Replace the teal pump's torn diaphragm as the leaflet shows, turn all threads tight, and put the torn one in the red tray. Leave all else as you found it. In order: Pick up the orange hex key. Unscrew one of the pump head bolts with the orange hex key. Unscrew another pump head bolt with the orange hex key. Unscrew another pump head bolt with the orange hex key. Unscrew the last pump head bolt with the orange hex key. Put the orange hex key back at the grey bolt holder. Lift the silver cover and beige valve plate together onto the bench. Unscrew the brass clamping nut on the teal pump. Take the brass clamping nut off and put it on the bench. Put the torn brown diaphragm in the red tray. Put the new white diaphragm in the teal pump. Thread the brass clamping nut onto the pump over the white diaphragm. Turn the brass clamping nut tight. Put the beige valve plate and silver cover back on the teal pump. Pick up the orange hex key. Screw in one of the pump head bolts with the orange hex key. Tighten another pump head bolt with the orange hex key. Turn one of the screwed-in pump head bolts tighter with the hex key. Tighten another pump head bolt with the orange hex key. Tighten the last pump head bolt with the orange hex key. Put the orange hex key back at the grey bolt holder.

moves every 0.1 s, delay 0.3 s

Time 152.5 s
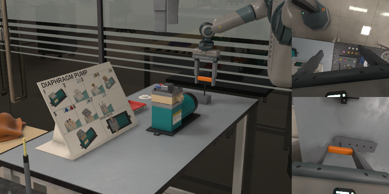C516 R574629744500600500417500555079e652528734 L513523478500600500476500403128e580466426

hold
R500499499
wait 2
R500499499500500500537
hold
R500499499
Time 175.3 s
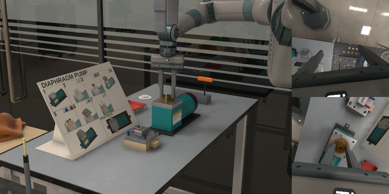C516 R522618656500600500400500501036e574535721 L513523478500600500476500403128e580467426

R501499500500426500500e498494499
R501499500500426500500
R501499500500425500500
R501499500500425500500e497492499
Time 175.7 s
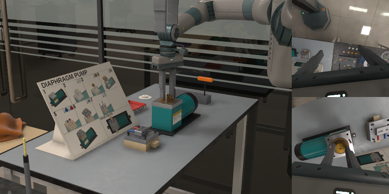C516 R522618656500600500432500427036e574533721 L513523478500600500476500403128e580467426

R501499500500425500500
R501499500500426500500
R501499500500429500500
R501499501500448500500
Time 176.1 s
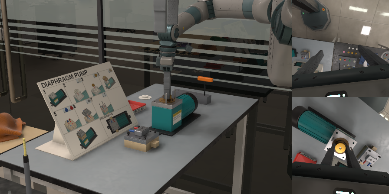C516 R522618656500600500507500400036e573531721 L513523477500600500476500403128e580467426

hold
hold
hold
R501500500500499500500
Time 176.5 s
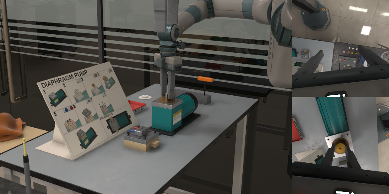C516 R522618656500600500564500423036e573530721 L513523477500600500476500403128e580467426

hold
R501500500500500500510
R501500500500500500508
hold
R501499501
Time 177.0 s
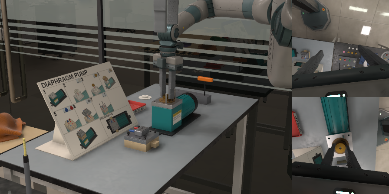C516 R522618656500600500567500425036e573530721 L513523477500600500476500403128e580467426

R501499501500512500500e498496499
R501499501500534500500
R501499500500555500500
R501499500500568500500
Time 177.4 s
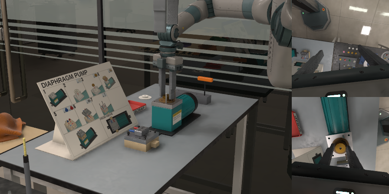C516 R522618656500600500566500425044e573530721 L513523477500600500476500403128e580467426

R501499500500573500500
R501499500500574500500
R501500501500574500500e501506500
R501500500500574500500
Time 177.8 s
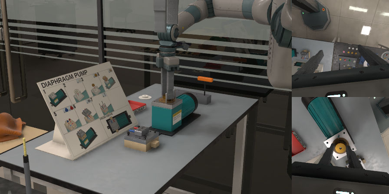C516 R522618656500600500516500401044e573531721 L513523477500600500476500403128e580467426

R501500500500575500500
R502500500500575500500e501507500
R501499500500575501500
R501499501500575501500
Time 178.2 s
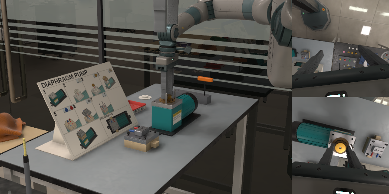C516 R522618656500600500439500421044e573533721 L513523477500600500476500403128e580466426

R501499500500575501500e501507500
R502499500500575500500
R501499500500574500500e501504501
R501499500499574500500
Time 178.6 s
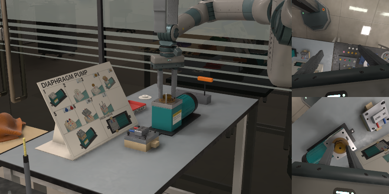C516 R522618656500600500400500491044e574535721 L513523477500600500476500403128e580466426

R501500500499575500500
R501500500500575500500
R501499501500575500500e500506499
R501499501500574500500
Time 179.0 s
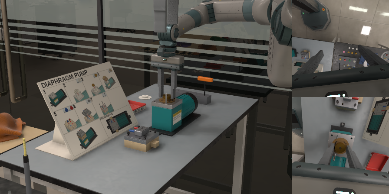C516 R522618656500600500426500567044e575537722 L513523477500600500476500403128e580467426

R501499500500575500500
R501499500500575500500
R501500500500575500500e500506499
R501499500500574500500
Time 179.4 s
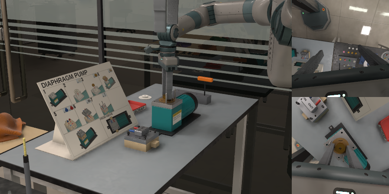C516 R522618656500600500499500600044e575539722 L513523477500600500476500403128e580467426

R502500500500574500500
R501499500500575500500
R501499500500575500500
R501499501500575500500e500508498
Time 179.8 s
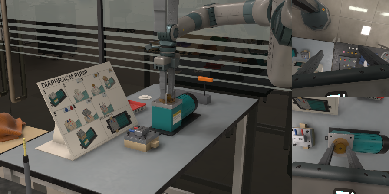C516 R522618656500600500572500569044e576542722 L513523477500600500476500403128e580467426

R501499501500562500500
R501500500500540500500
R501500500500520500500
hold
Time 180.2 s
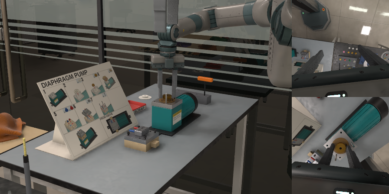C516 R522618656500600500600500494044e576544721 L513523477500600500476500403128e580467426

hold
hold
hold
R501499500500499500460
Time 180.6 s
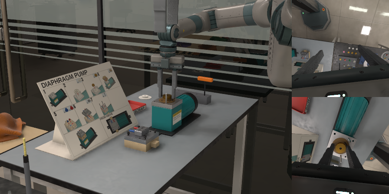C516 R522618656500600500595500468044e576545721 L513523477500600500476500403128e580467426

R501499500500499500460
R501499500500500500460
R501499501500500500490
R501499500500496500490
R501499500500477500490
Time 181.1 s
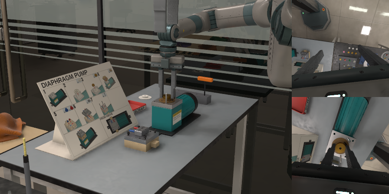C516 R522618656500600500595500469036e576545721 L513523477500600500476500403128e580467426

R501499500500455500500e497492500
R501499500500437500500
R501499500500429500500
R501499500500427501500
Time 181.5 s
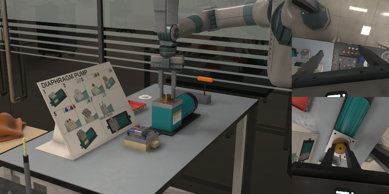C516 R522618656500600500599500488036e576544721 L513523478500600500476500403128e580467426

R501499500500426501500e498492500
R501499500500425501500
R501499500500425501500
R501499500500425501500
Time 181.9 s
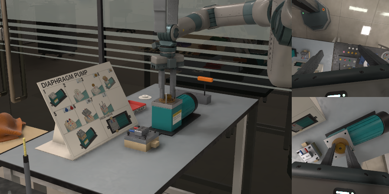C516 R522618656500600500579500561036e576542721 L513523478500600500476500403128e580467426

R501499500500425501500e498491500
R501499500500425500500
R501499500500425500500
R501499500500425500500
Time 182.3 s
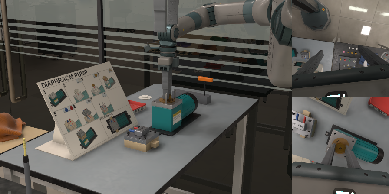C516 R522618656500600500508500600036e575540721 L513523477500600500476500403128e580467426

R501499500500425500500
R501499500500426500500e498493500
R501499501500426500500
R501499501500425500500
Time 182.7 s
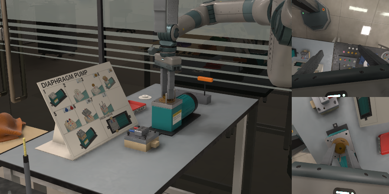C516 R522618656500600500433500574036e575537721 L513523478500600500476500403128e580467426

R501499501500425500500e497491499
R501499501500425500500
R501499500500425500500
R501499500500425500500
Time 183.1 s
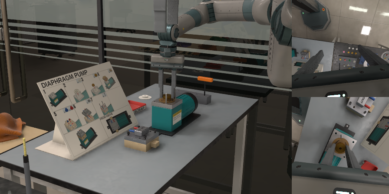C516 R522618656500600500400500501036e574535721 L513523477500600500476500403128e580467426

R501499500500425500500e497492499
R501499500500425500500
R501499500500425500500
R501499500500426500500
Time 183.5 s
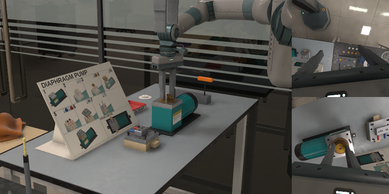C516 R522618656500600500431500427036e574533721 L513523478500600500476500403128e580467426

R501499500500426500500e497492499
R501499500500425500500
R501499500500429500500
R501499500500448500500
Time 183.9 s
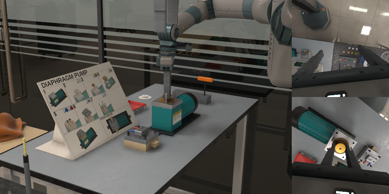C516 R522618656500600500506500400036e573531721 L513523478500600500476500403128e580467426

R501499500500470500500
hold
hold
hold
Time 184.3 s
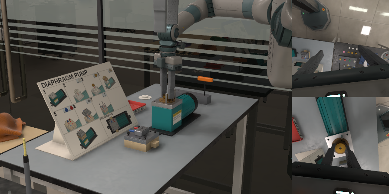C516 R522618656500600500564500423036e573529721 L513523478500600500476500403128e580467426

hold
R501499500500500500510
R501499500500500500508
hold
hold
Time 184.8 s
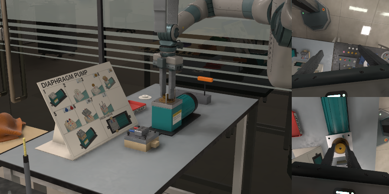C516 R522618656500600500567500426036e573529721 L513523478500600500476500403128e580467426

R501499501500512500500
R501499501500534500500
R501500501500555500500e501503500
R501500500500568501500
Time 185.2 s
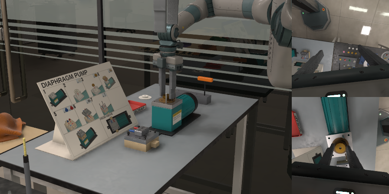C516 R522618656500600500567500425044e572529721 L513523477500600500476500403128e580467426

R501499500500573501500
R502500500500574500500
R501499501500575500500e501505501
R501500501499575500500
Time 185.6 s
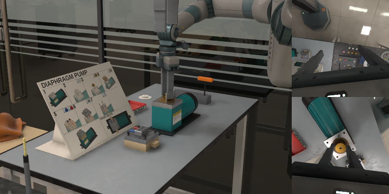C516 R522618656500600500516500401044e573531721 L513523477500600500476500403128e580466426

R500499501500575500500
R501499500500575500500
R501499500500575500500e500505500
R501499500500575500500
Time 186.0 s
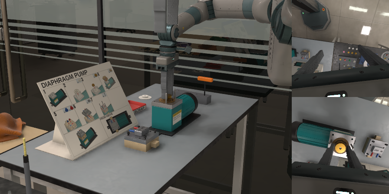C516 R522618656500600500439500421044e574533721 L513523477500600500476500403128e580467426

R501499500500574501500
R501499500500574501500
R502500500500574500500e502506501
R501499500500575500500
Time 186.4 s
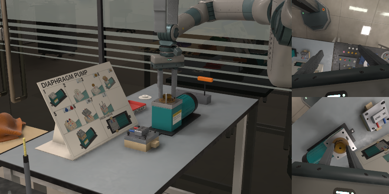C516 R522618656500600500400500492044e574535721 L513523477500600500476500403128e580467426

R501499500500575500500
R501500500500575500500
R501500500500575501500e501506500
R501499501500575501500
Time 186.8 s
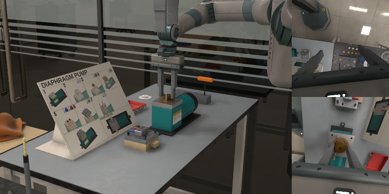C516 R522618656500600500426500567044e574537721 L513523478500600500476500403128e580466426

R501499500500575501500
R501499500500575500500
R502500500500574500500
R501499500500574500500e501506500
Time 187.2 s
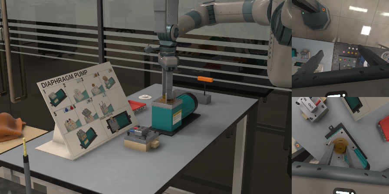C516 R522618656500600500499500600044e575539722 L513523477500600500476500403128e580467426

R501500500500574500500
R501499500500575500500
R501499500500575500500
R501499501500575500500e502508500
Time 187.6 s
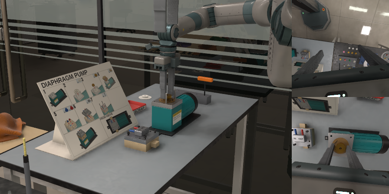C516 R522618656500600500572500569044e575541721 L513523477500600500476500403128e580466426

R501499501500562500500
R501500501500541500500
hold
hold
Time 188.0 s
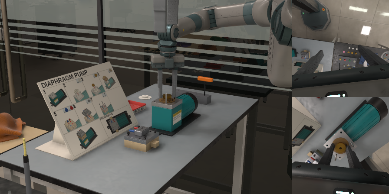C516 R522618656500600500600500494044e576544721 L513523477500600500476500403128e580466426

R501499500
hold
R501499500500500500460
R501499500500500500460
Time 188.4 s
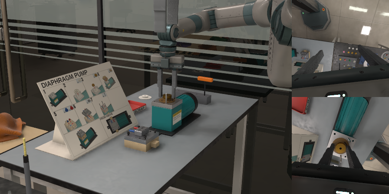C516 R522618656500600500595500468044e576545721 L513523477500600500476500403128e580467426

R501499500500500501463
hold
R501499500500496501500
R501499500500477501500
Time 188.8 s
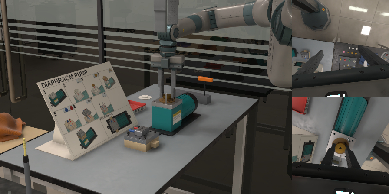C516 R522618656500600500595500469036e576545721 L513523477500600500476500403128e580467426

R501499500500454501500e498493500
R501499500500437501500
R501499500500429501500
R501499500500426501500
R501499500500425501500e498492500
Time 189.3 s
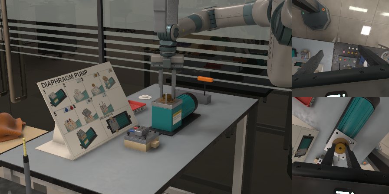C516 R522618656500600500600500506036e576543721 L513523478500600500476500403128e580467426

R501499500500425500500
R501499500500425500500
R501499500500425500500e498493500
R501499500500425500500
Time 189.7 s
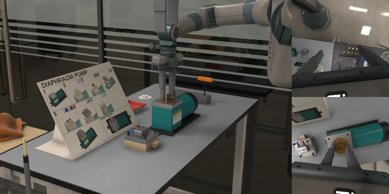C516 R522618656500600500564500577036e575541721 L513523477500600500476500403128e580467426

R501499500500425500500
R501499500500425500500e497490500
R501499500500425500500
R501499500500425500500
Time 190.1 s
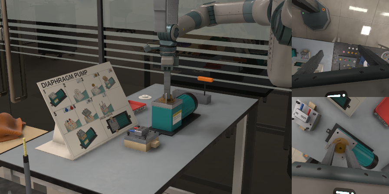C516 R522618656500600501487499599036e575539721 L513523477500600500476500403128e580466426

R501499500500425500500
R501499500500425500500
R501499500500425500500e497491499
R501499500500425500500
